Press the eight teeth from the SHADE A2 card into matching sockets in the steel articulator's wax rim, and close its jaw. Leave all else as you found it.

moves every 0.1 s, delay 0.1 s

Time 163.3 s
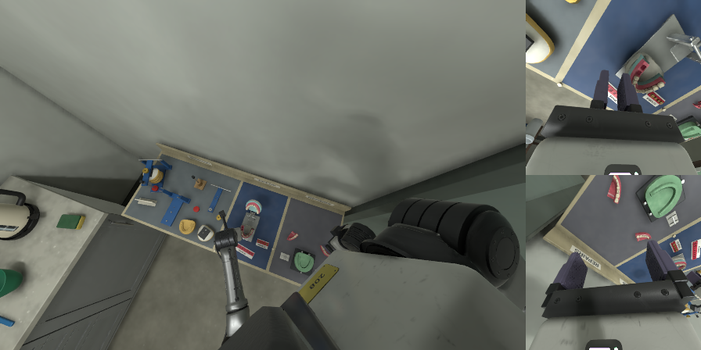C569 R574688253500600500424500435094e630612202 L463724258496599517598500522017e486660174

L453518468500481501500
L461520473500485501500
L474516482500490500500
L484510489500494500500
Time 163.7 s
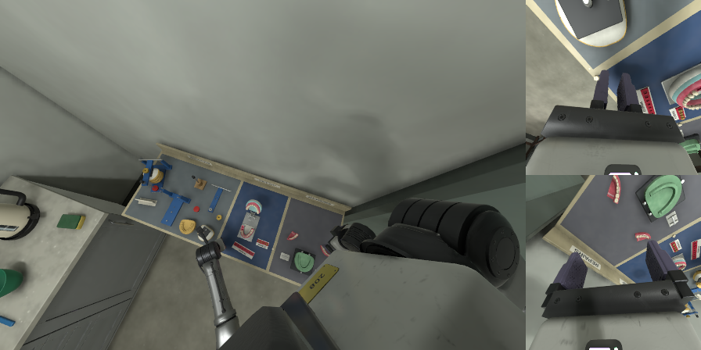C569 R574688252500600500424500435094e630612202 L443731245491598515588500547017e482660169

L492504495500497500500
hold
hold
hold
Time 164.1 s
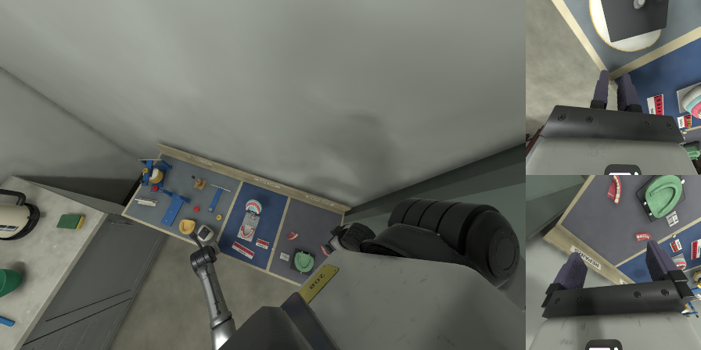C569 R574688252500600500424500435094e630612202 L439734242491599515585500553017e480660168

hold
L500502501
L500505501
L500508501
L500510500
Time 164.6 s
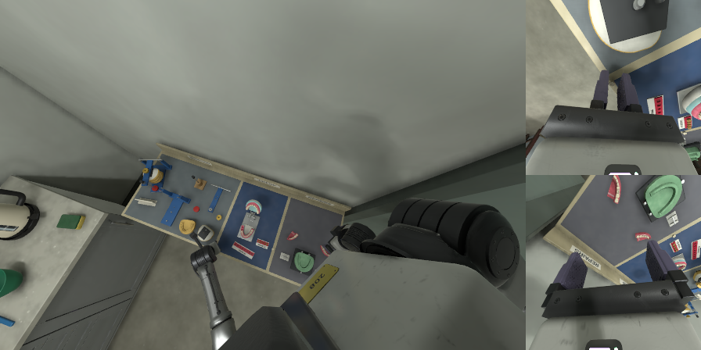C569 R574688252500600500424500435094e630612202 L439735242491598515585500552017e480660169

L500509500
L500506500
hold
hold
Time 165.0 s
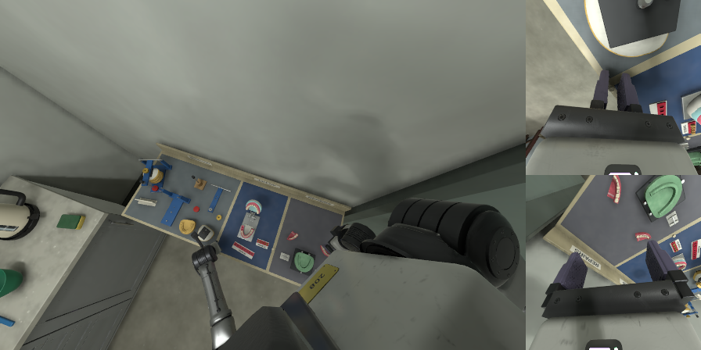C569 R574688252500600500424500435094e630612201 L439738242491598515585500552017e479660170

L500501500500500500483
hold
L500500500
hold
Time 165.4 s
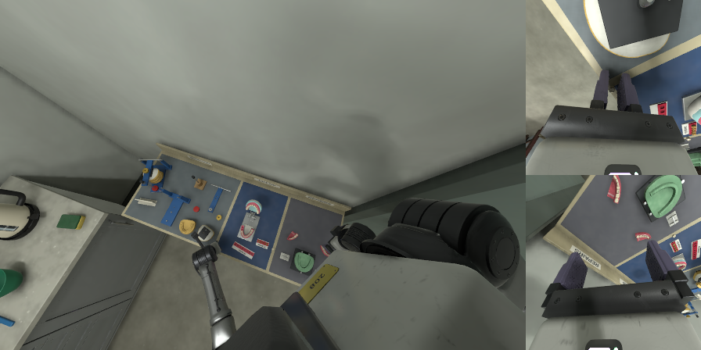C569 R574688252500600500424500435094e630612201 L439739242491598515585500552013e479660170

hold
hold
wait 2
L506494504500503500500
L514487510500507500500
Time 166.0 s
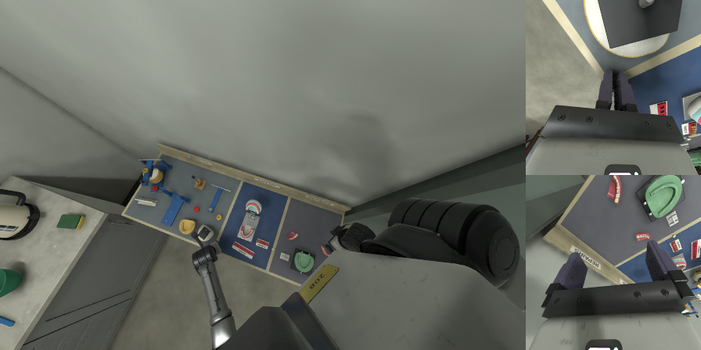C569 R574688252500600500424500435094e630612202 L439738242491598515585500552008e479660170

L527477519500513500500
L538469528500519500500
L549469536500525500500
L554476539500528500500
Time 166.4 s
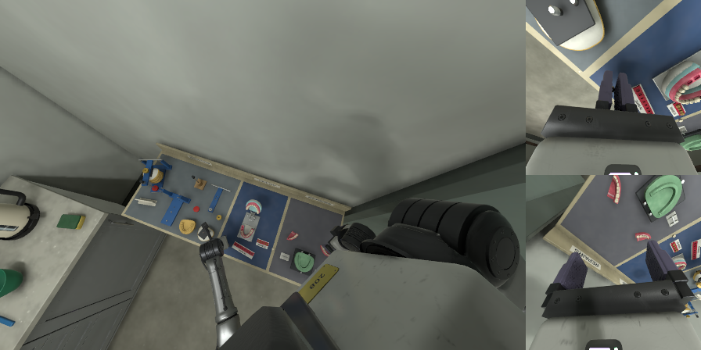C569 R574688252500600500424500435094e630612202 L452728251494598516595500532008e482660170

L552487537500527500500
L545498531500523500500
L531505521500516499500
L519507513500509499500
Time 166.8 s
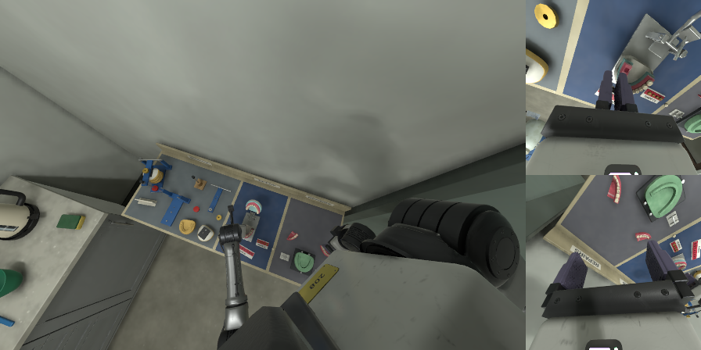C569 R574688253500600500424500435094e630612201 L472724266500599517600501496008e484660178

L508505506500504500500
hold
hold
hold
hold
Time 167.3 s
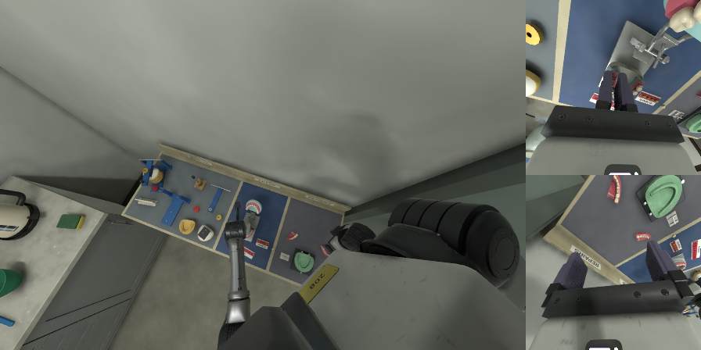C569 R574688252500600500424500435094e630612201 L475725268501599517600501491008e484660182

hold
L500502500
L501504500
L501505500
L501505500
